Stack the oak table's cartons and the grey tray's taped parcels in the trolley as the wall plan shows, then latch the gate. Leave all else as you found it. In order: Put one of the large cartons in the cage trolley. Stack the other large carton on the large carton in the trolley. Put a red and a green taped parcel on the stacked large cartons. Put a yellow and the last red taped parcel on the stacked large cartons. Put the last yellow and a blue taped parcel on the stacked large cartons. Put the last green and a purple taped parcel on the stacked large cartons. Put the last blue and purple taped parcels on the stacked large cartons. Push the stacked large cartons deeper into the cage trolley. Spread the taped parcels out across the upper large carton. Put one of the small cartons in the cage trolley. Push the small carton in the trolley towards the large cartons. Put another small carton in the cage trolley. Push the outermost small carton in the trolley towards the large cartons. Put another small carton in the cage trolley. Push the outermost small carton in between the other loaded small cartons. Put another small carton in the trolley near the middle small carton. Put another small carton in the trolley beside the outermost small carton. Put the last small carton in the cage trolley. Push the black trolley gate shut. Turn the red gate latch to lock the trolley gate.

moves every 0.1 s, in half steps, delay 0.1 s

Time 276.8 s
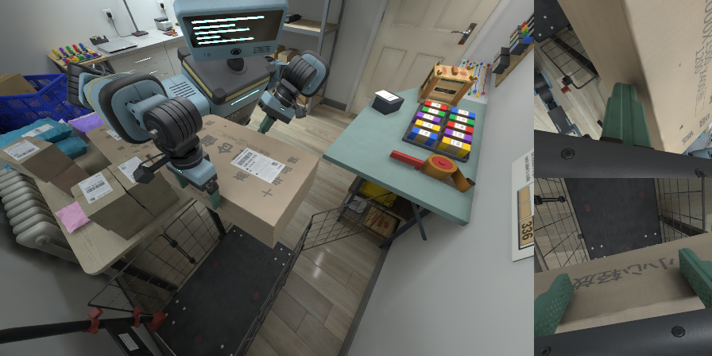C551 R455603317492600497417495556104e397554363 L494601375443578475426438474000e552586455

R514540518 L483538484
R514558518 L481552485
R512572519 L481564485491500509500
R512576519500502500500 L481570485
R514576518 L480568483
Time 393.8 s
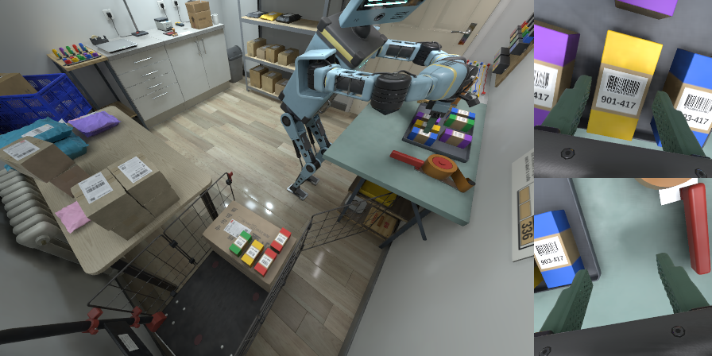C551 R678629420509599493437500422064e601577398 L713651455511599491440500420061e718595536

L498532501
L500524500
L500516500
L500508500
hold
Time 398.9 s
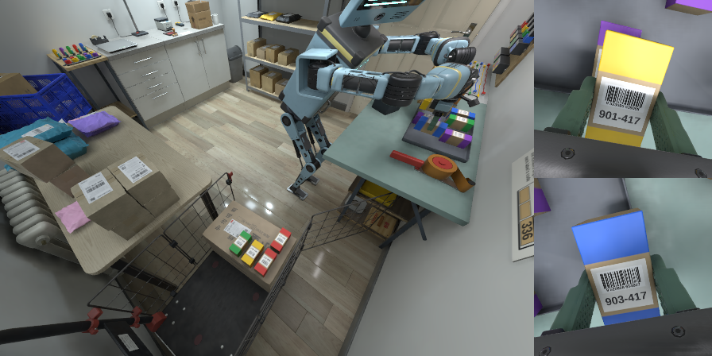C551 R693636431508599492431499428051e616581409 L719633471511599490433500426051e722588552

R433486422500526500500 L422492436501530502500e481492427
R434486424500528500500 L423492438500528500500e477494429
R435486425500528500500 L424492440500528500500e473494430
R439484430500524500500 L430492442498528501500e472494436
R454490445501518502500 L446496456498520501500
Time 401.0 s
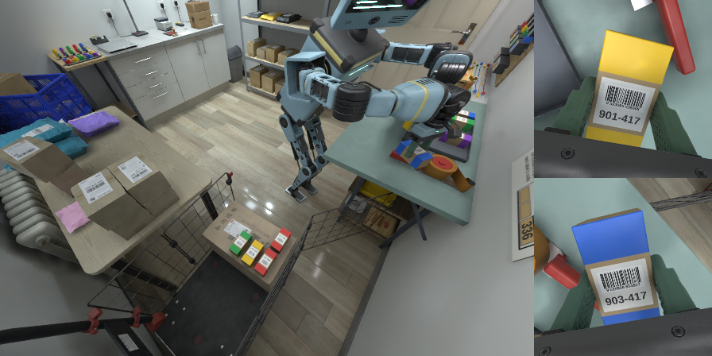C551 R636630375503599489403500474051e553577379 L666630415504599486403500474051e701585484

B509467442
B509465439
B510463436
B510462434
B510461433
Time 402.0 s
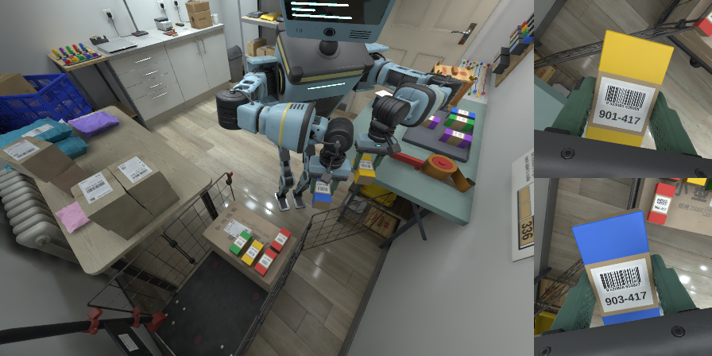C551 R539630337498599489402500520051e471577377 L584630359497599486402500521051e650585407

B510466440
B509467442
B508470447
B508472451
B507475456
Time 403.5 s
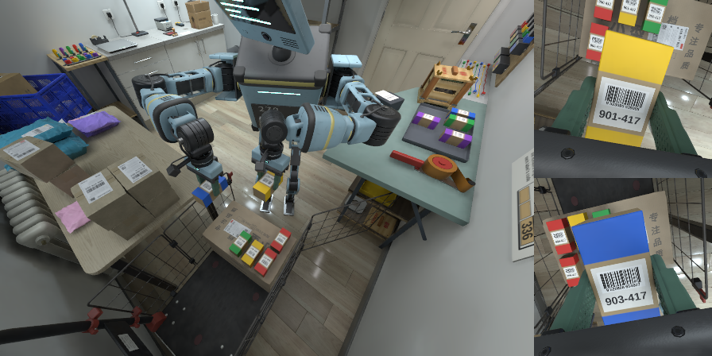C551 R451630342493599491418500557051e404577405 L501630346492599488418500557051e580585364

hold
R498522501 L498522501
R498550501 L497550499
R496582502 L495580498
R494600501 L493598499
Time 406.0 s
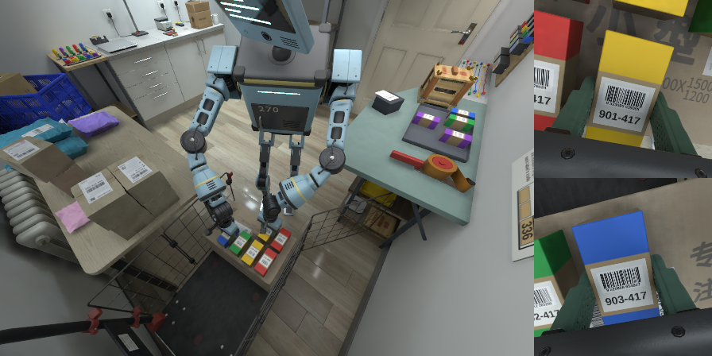C551 R448730341494599491418500557052e424630402 L500730345492599488418500558055e565637379

R500500500
hold
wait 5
L502500499
hold
hold
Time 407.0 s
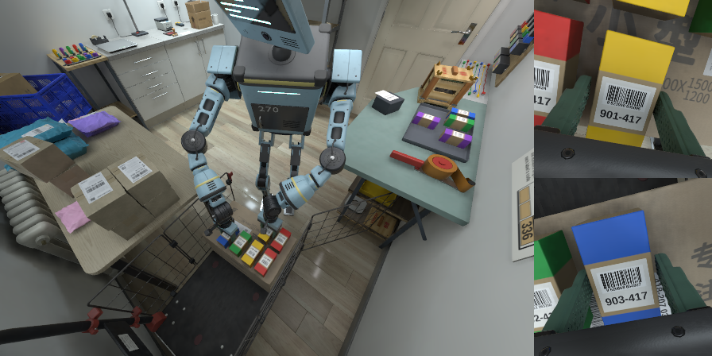C551 R448730341494599491418500557061e424631402 L500730345492599488418500558061e565637379

hold
R500488500 L500488500
R500474500 L500474500
R500454500 L499454498499500498500
R500436500 L500436500
R502416499e462444492 L499416498
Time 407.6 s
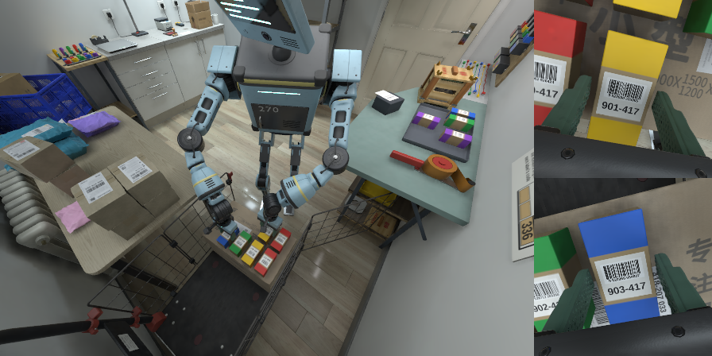C551 R448725341494599491418500557061e420627402 L500725345492599488418500558061e567634376

R502404499501500502500e461436495 L498404501
R500398500e463438499 L496400502
R501396502e464440505 L496396502
R501392502e469440505 L496392500
R503394501e475442504 L497394499
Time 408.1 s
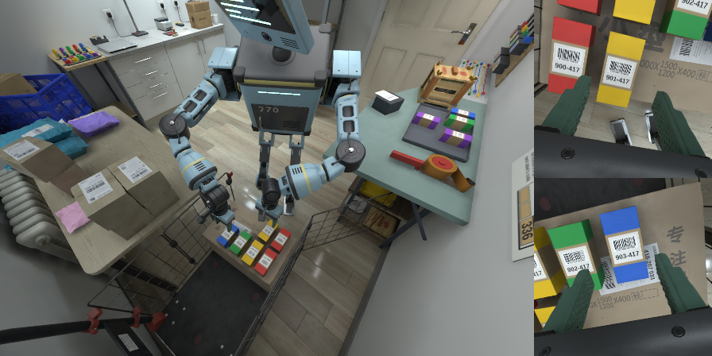C551 R449698341493599491418500557061e410611402 L499698345492599488418500557061e574620369

R505396497e483444502 L501398493
R511402490e493450499 L503402485500498500500
R523408479500496500500e507456492 L510408468498496501500
R535418471500492500500e524462481 L519418450498494501500
R543422462498492501500e536464475 L524422436498492501500
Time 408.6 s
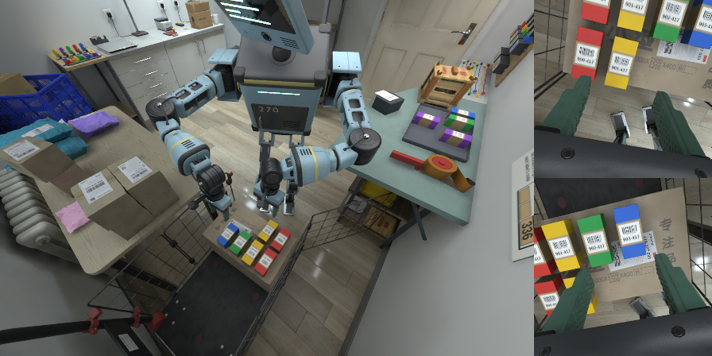C551 R451671340493599490417500556061e407596402 L500670341492599487417500556061e579606365

R547424456498492501500e544464473 L527424430496490502500
R549426455498490501500 L528426427496490502500
R550426457498490501500 L528426427496490502500
R548426457498488501500 L528426427496488500500
R545428457496488502500 L528426427494486501500
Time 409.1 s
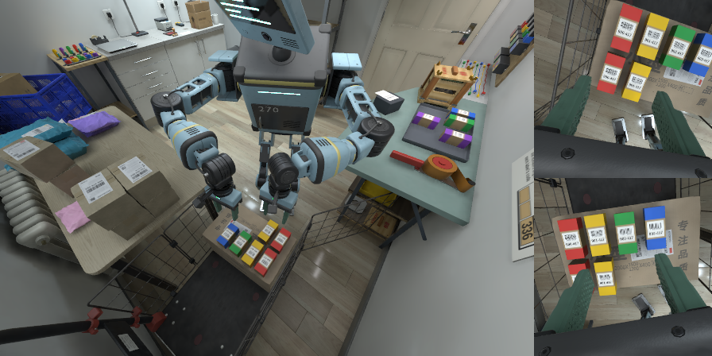C551 R464649329494599489413500549061e419587394 L507649323491598484413500549061e582595364

R546430458496488502500 L525428431495488503500
R543434462496488502500 L524436436496488502500
R533452472498490501500 L518452452496490502500
R518470482498494501500 L511470469
R509486491 L506486486497498499500
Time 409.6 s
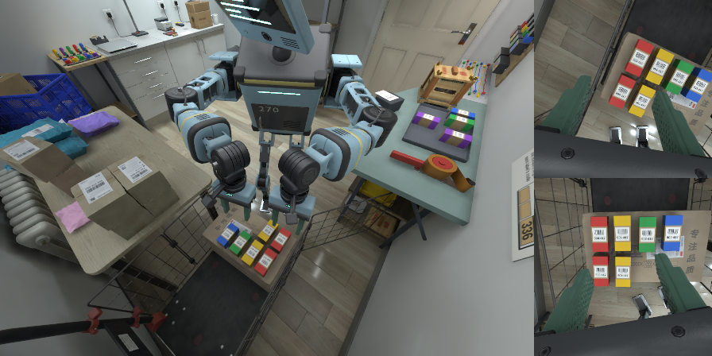C551 R476631319494599486408500539061e435580389 L514631305491597479408500538061e579586364

hold
hold
L500500500
hold
B500502503
B499505509
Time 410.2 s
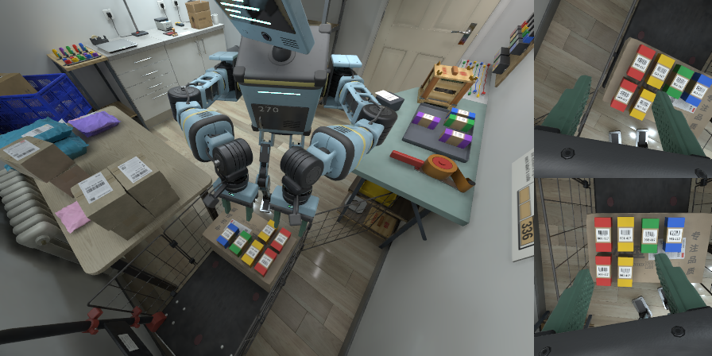C551 R477629317494599485407500538061e437580389 L515629303492597478407501538061e578585364

B499508516
B499512523
R502500499 B498515529
B497518535
B497521540
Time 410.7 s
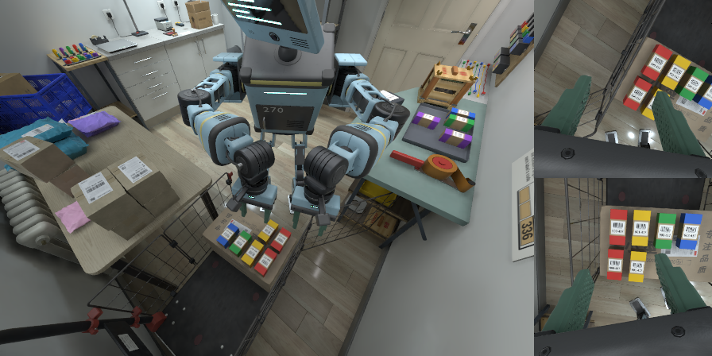C551 R493630314495599485405500531061e448580383 L532629303494597478405501531061e591585368

B496524545
B496527551
B496529555
B495530559
B494532563
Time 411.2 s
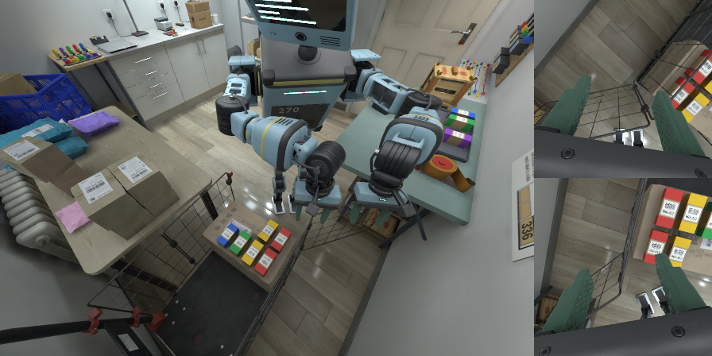C551 R536630313498599484401500514061e479580372 L576629309498597477401501513061e623585383

B494534567
B494536569
B494537571
B493537572
B493538573
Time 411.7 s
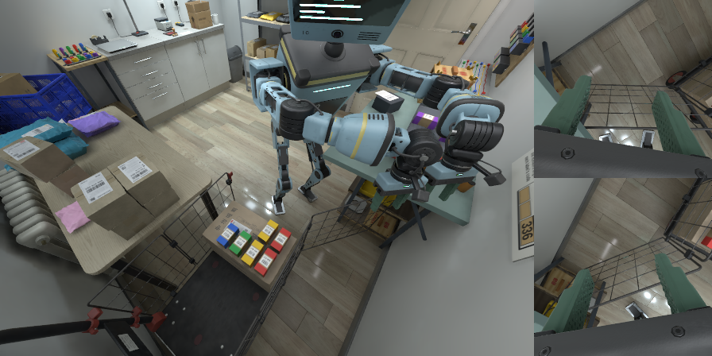C551 R597630323502599484401500488061e526580366 L636629330504597477401501488061e662585413

B493538573
B493538574
B493537572
B494537571
B494536570
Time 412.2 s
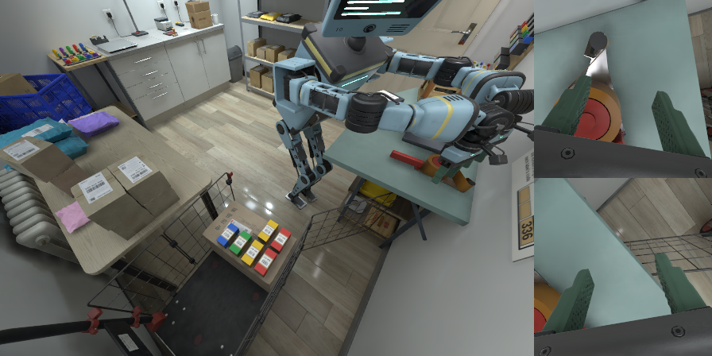C551 R657630352506599485408500461061e577580374 L693629369510597479408501461061e694585457

B494534567
B494533563
L497498499500500500500 B495531559
B495529556
B496526551
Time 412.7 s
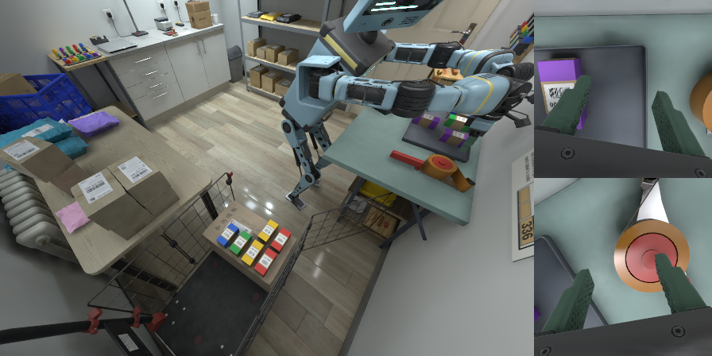C551 R702630392509599487421500439061e620580393 L733629418515597482421501439061e712585503

B497524546
B497521541
B497518535
B498515530
B499512524
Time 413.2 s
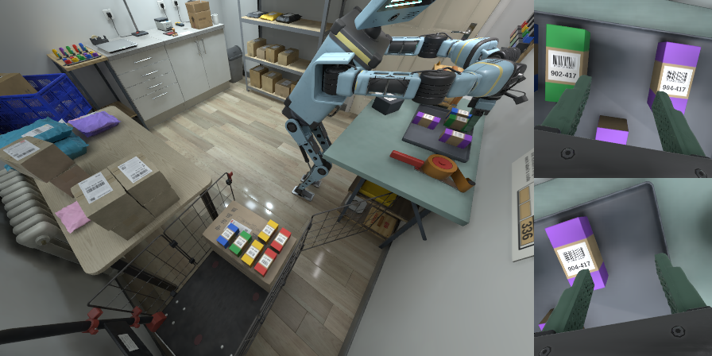C551 R726630424512599489432499426061e645580411 L753629455517597485433500426061e717585535

B499509517
B499506510
hold
hold
hold
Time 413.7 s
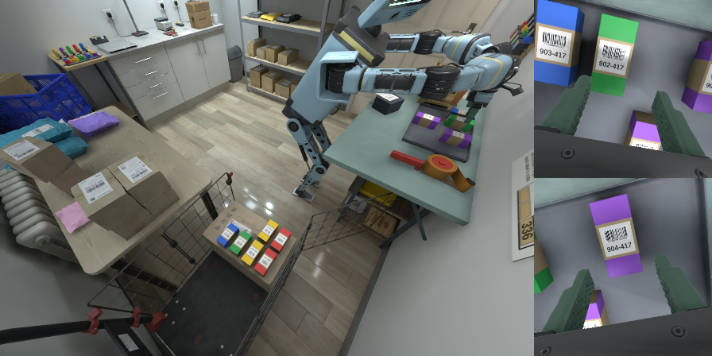C551 R733629436512599489437500423061e653580418 L758629468518597486437500422061e718585546

hold
hold
hold
hold
hold
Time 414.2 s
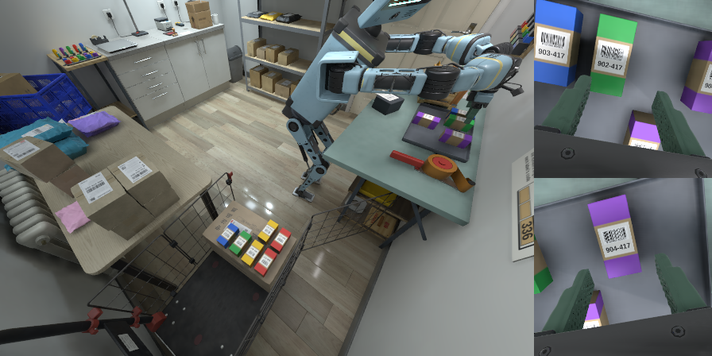C551 R733630436512599490437500423061e653580418 L757629468518597486437501422061e718585546

R505516497 L508516498
R513536495 L521536496
R523558493 L531560495500498500500
R529568490 L538572494
R521564494 L529566494498498501500
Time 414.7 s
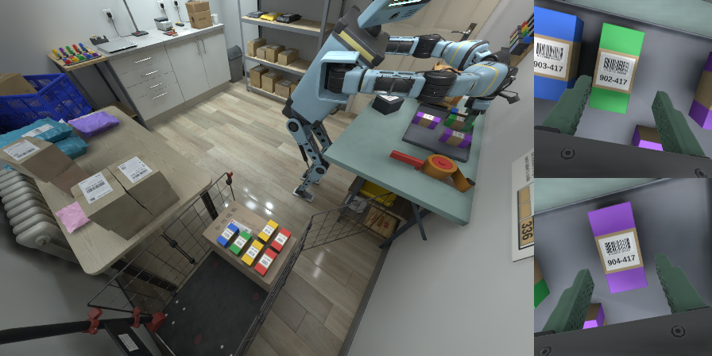C551 R737639434512599490437500423061e655584420 L762638467518597486438501422061e717589544

R512550496 L518550495
R504540498 L506540499
R500534500 L500534500
R500534500 L500534500
R500532500 L500532500
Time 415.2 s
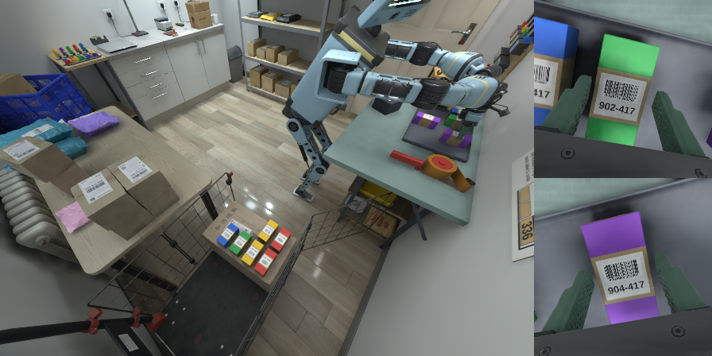C551 R739651433512599490437500423061e657592424 L766651466518597485438500421061e716596540

R500526500 L500526500
R500516500e501502502 L500516500
R500508500 L500508500
hold
hold
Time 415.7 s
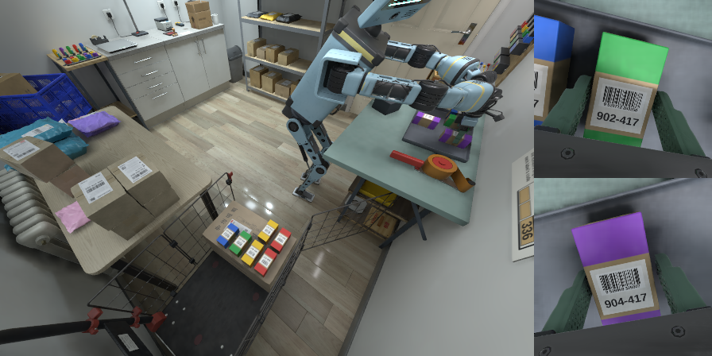C551 R739656433512599490437500423061e657595424 L766656466518597485438500421061e715599540

R500500500500500500486 L500500500500500500487
hold
hold
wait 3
R500492500 L500492500
R500480500 L500480500
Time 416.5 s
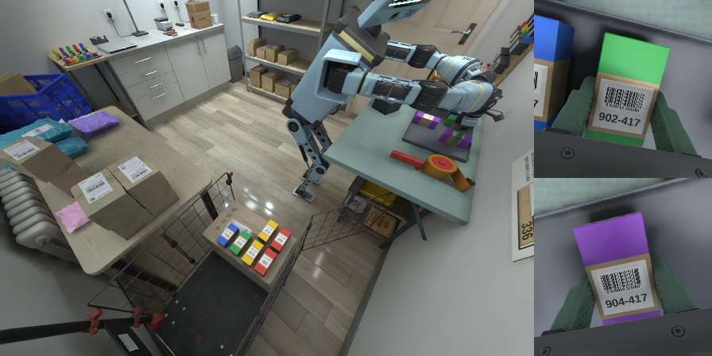C551 R739657433512599490437500423051e657595424 L766656466518597486438500421051e715599540

R500454500503498501500 L502454499
R498434501 L500434500
R491426496500500500500 L488424499501502502500
R479430490500502500500 L471430497
R458450479500504500500e468462447 L444450492500504500500
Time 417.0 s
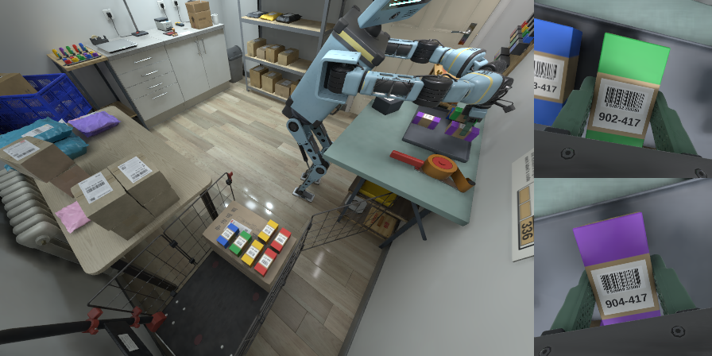C551 R738643433512599490437500422051e656589422 L765643466518597486438500422051e716592540

R437472469500506500500 L418472488500506500500
R424486465501506502500 L401486486500506500500
R418488463501506502500 L393490485500508500500
R417490461501506502500 L394490487501508502500
R417490461501508502500e429488435 L393490485501508502500
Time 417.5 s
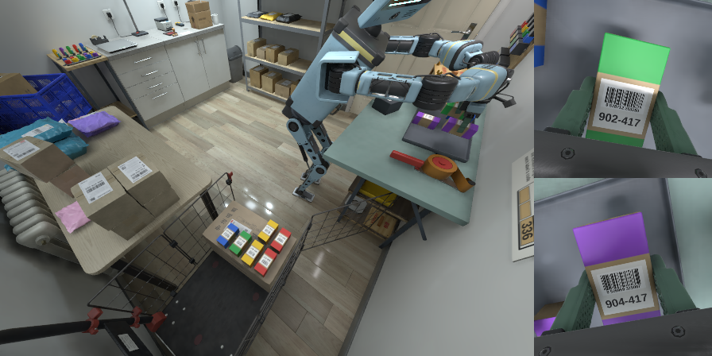C551 R721635425512599490433500425051e643582404 L743635463518597484434500425051e718588547

R419492461500508500500e431488443 L393490483500508500500
R416492460500508500500e425492446 L391490484500508500500
R417488461501506502500e424494452 L393490485501506502500
R417490461501506502500e424496458 L393492485501506502500
R422490461501508502500 L396490486500508500500
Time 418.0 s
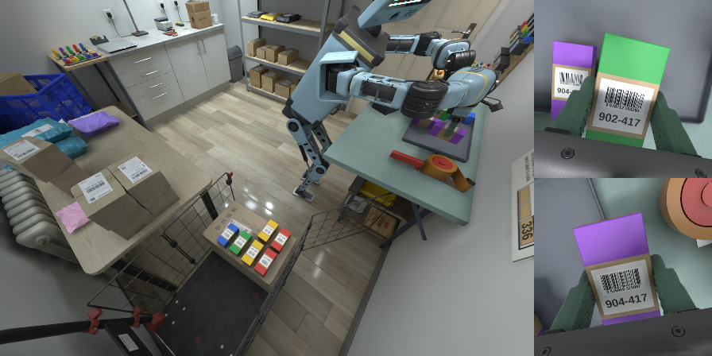C551 R699633414511599489429500430051e622580388 L713632459516597483429500430051e717586543

R425490464500508500500 L401490488500508500500
R442494474 L423494490501506502500
R461496482501502502500 L449494492
R482498491 L476498497
hold
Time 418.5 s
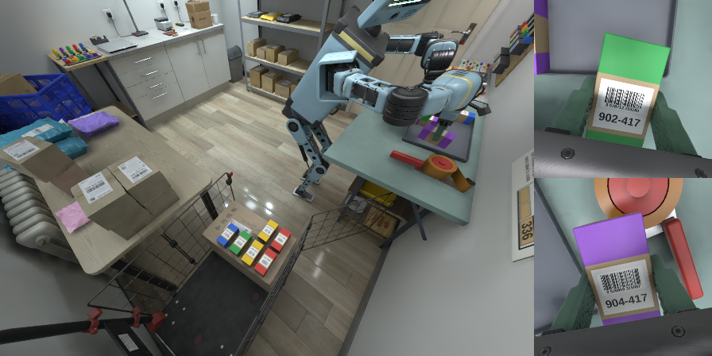C551 R681631406511599489425501434051e605580380 L690630455515597483425500434051e713584534

R500500500498500501500
hold
L500498500
B500498497
B501495491
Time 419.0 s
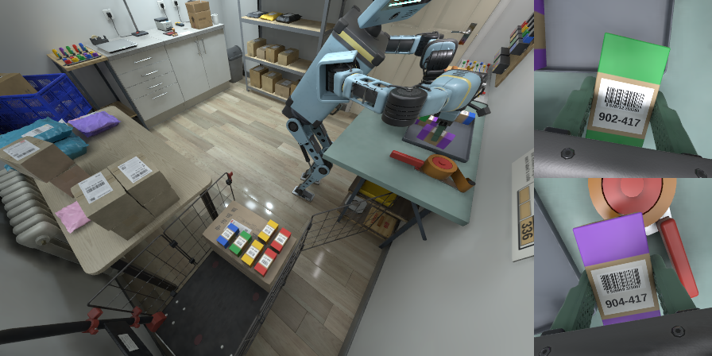C551 R680631406510599488425500434051e605580380 L689630455515597483425500434051e713584534

B503492483
R499500498 B504488477
B504485471
B504482465
B505479458
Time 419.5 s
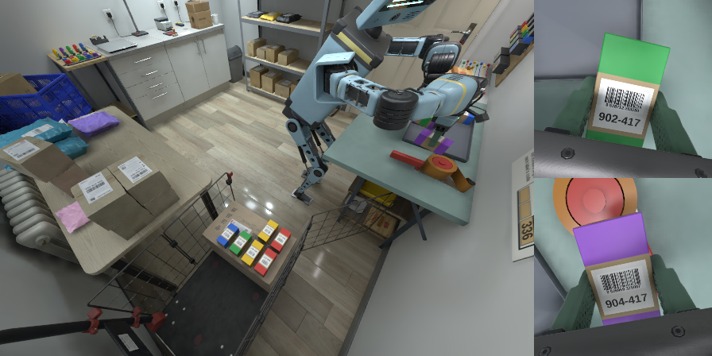C551 R671631395509599488421500439051e594580375 L684630444514597482421500439051e712584521

B506476453
B506473448
B507470443
B507469439
B507467435
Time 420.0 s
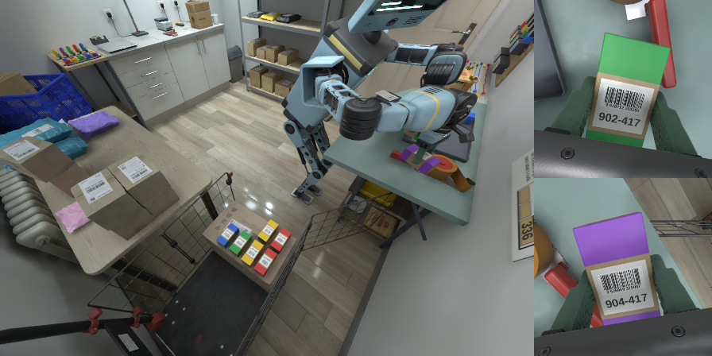C551 R642631370507599486411500455051e562580364 L663630415510597480411500455051e706584485

B508465432
B508463429
B508462427
B508462425
B508461424
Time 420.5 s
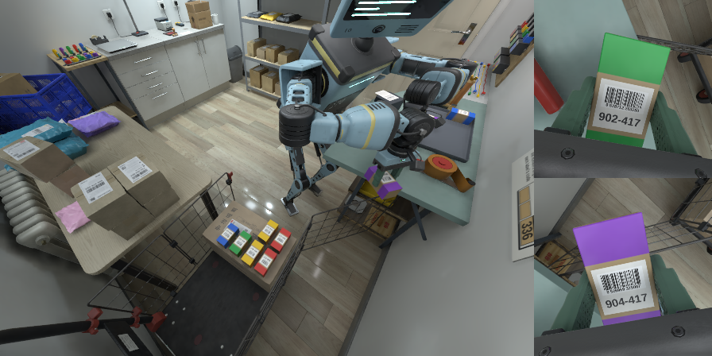C551 R588631342503599485401500483051e505580360 L622630379504597478401500483051e680584430

B508461424
B509461424
B509462425
L501500502498502501500 B508462426
B508463428
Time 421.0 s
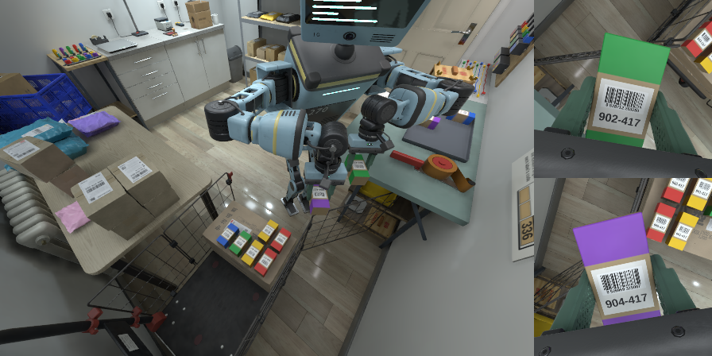C551 R535631331499599485400500509051e464580369 L577630358498597478400500509051e650584396

B508465432
B507466434
B507468438
B507470441
B506472447
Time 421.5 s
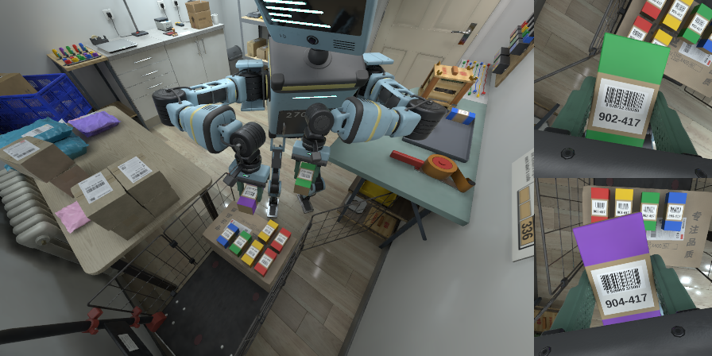C551 R481631335495599486406500535051e422580389 L528630350492597479407500536051e609584367

B506475452
B506478457
B505481462
B504484468
B503487474
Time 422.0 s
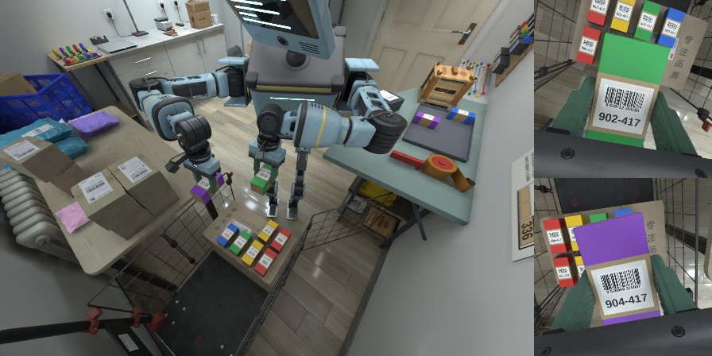C551 R445631345492599487414500551051e397580409 L495630352488597480414500552051e577584354

B502491482
B502494489
B501497495
hold
hold
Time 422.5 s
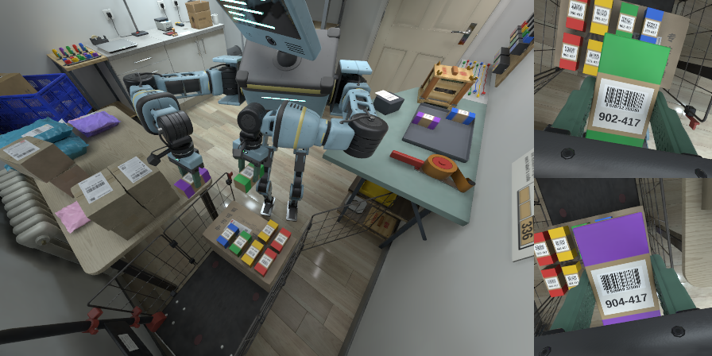C551 R433631351491599487417500556051e389580418 L483630354487597481418500557051e566584351

hold
hold
hold
R499522503 L498522501
R500550504 L499550503
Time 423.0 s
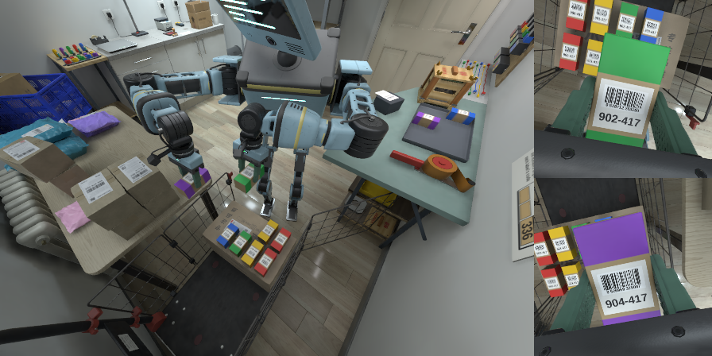C551 R433631351491599487417500556051e390580417 L483630354486597481418500557051e566584351

R498580505 L498580505
R496598506500502500500 L496600505
R497608508e499540498 L496608506
R497608508498502501500e501538497 L496608506
R498608505e501540497 L498608505
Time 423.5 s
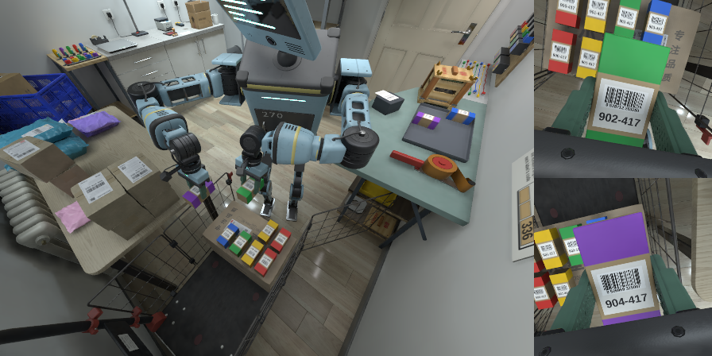C551 R433653352491599488418499557051e389589417 L482653355487597481418500557051e565596351

R500610504 L499608503
R498608501 L503606501
R500608500 L503608501
R500608500e517548485 L503608501
R500608500e520546483 L502606499
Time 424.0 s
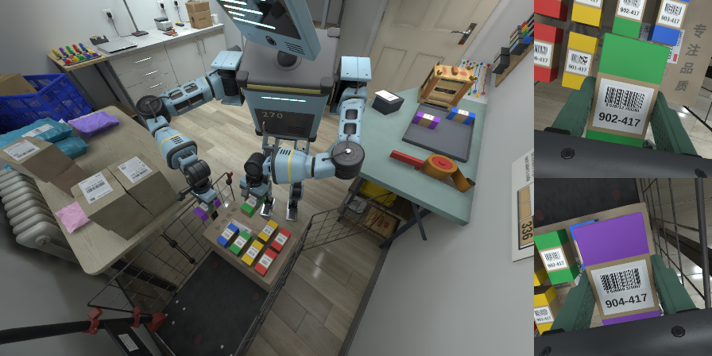C551 R432683352491599487418500557051e391603415 L483683355487597481418500557051e563613354

R500608500e525552483 L504608498
R502606499e528554484 L504606500
R499598498e528552485 L503598501
R500588500e529548490 L502588499
R500574500e527540491 L500574500
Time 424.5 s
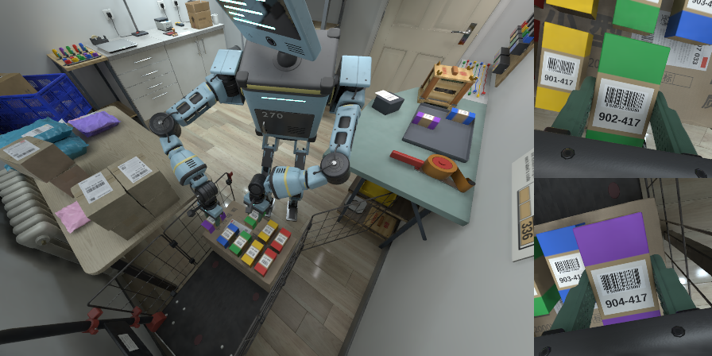C551 R432713352491599487418500558051e398617410 L483713355487597481418500557051e560628360

R501560502 L501560502
R501546502 L501546502
R500532500 L498530501
R500518500 L500520500
R500512500500500500510 L500512500500500500510
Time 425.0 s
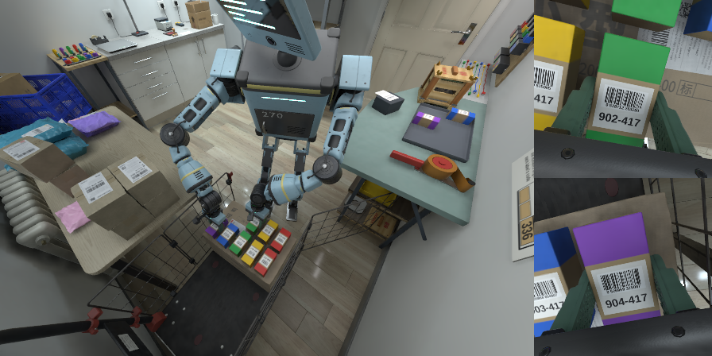C551 R432729352491599487418500558051e404626409 L484728355487597481418500557051e557636367

L500506500
hold
hold
hold
hold
R500488500 L500488500
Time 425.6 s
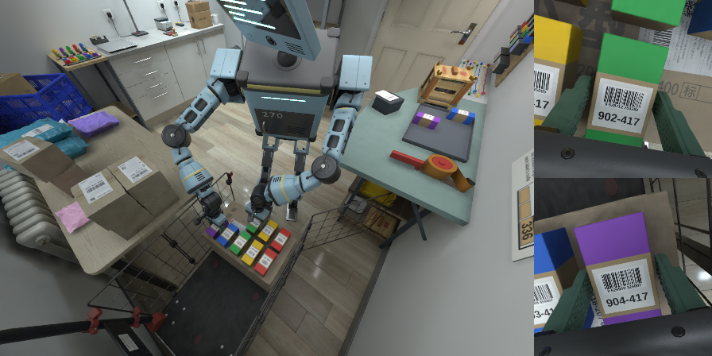C551 R432730352491599487418500558061e405627408 L484730355487597481418500557061e557637367

R500474500 L502474499
R499452498 L502452499501502502500
R499434498e473458505 L503434501
R500416500e470448507 L500416500
R501404502e468446512 L498404501
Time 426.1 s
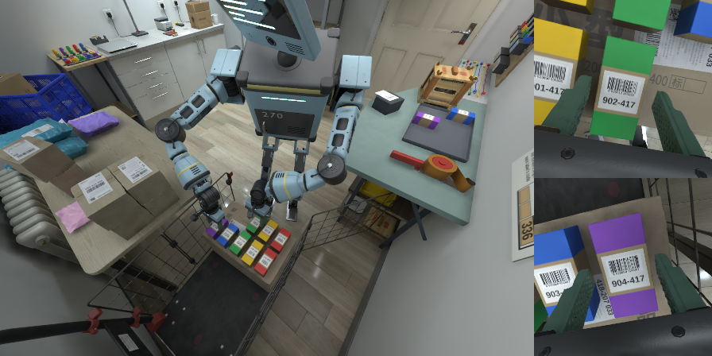C551 R432718352491599487418500557061e401621409 L484718355486597481419499558061e560632363

R500396500e470446515 L497396499
R500392500e472444516 L497394499
R500392500e475446517 L498392501
R501394502e479448515 L500394500
R507396501e485452510 L501396493
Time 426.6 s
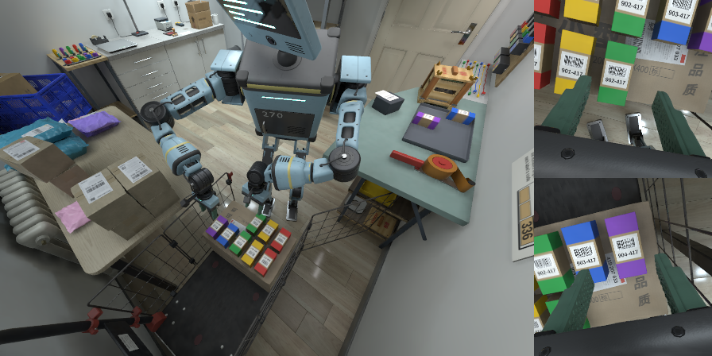C551 R432689352491599487418500557061e392606414 L483688355486597481418499558061e564617355

R516398496502500499500e491456505 L506398486
R529408492504500498500e503460489 L517406471
R542412485504500498500e516464474 L525412456
R553416482504500498500e523466466 L533416445501498497500
R558418482504502495500e526464464 L536416443
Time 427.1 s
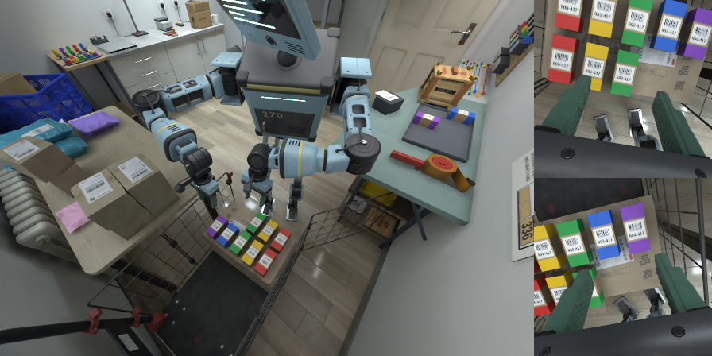C551 R440662351492599489418500557061e392594413 L487662348486597481418499558061e570601350

R560418481504502495500e532462461 L537416441
R560418481504500498500 L535418442
R560420481504500498500 L537418441
R561420482505500497500 L537418441500498500500
R559418483505500497500 L535418442
